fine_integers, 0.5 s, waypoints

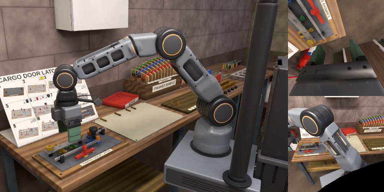R 462 341 157, 0 0 -100, -90 44 0, 70. Base. Camera -83 941 562, 40 -86 -33, -90 -43 3
46226,34104,15682,16545,-26690,46,6977,0,0,0

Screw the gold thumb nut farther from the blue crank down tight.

done
